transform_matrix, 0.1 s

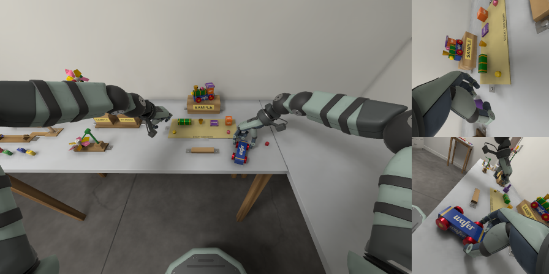R 517 -145 22, -32 11 -94, 32 95 0, 33, tips 13 8 105, 13 70 105, 5 37 63, -9 34 56. L 601 184 48, 21 26 -94, -76 65 1, 22, tips 14 -15 90, 13 -64 91, 5 -37 62, -8 -34 55. Base. Head 0 47. Camera 135 -1 473, 68 0 -73, 0 -100 0
right matrix: -0.892 0.318 -0.321 0.517 0.298 0.948 0.110 -0.145 0.339 0.002 -0.941 0.022; gripper: 0.033; thumb: 0.013 0.008 0.105; index: 0.013 0.070 0.105; middle: 0.005 0.037 0.063; ring: -0.009 0.034 0.056
left matrix: -0.611 -0.763 0.211 0.601 -0.716 0.646 0.264 0.184 -0.338 0.010 -0.941 0.048; gripper: 0.022; thumb: 0.014 -0.015 0.090; index: 0.013 -0.064 0.091; middle: 0.005 -0.037 0.062; ring: -0.008 -0.034 0.055
base: 0.000 0.000 0.000
head: -0.003 0.817

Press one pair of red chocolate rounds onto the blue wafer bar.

right gripper: 0.027; thumb: 0.013 0.011 0.105; index: 0.013 0.064 0.105; ring: -0.008 0.034 0.056
left matrix: -0.610 -0.763 0.211 0.601 -0.717 0.646 0.264 0.184 -0.338 0.010 -0.941 0.048; ring: -0.009 -0.034 0.055
